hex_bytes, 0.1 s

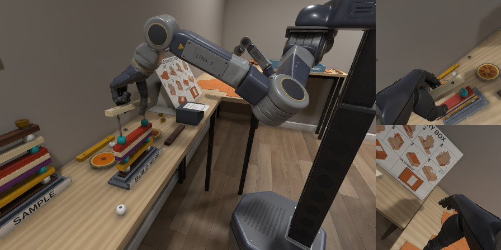R 244 267 1329, -5 100 3, -96 -6 27, 96, tips 15 -12 123, 21 106 124, 4 106 125, -13 107 122, -28 104 102. L -155 213 527, 0 100 0, 93 0 -37, 38, tips 15 -20 125, 24 -73 126, 6 -73 125, -10 -40 66, -21 -39 60. Base. Camera 412, 1 44 90, 100 -2 0

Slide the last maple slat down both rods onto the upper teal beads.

8008008008008008000008008008008008008008008008008008008008008008007FA7FD7F28067E38009A8800800800800800800800800800800800800800800800800800800
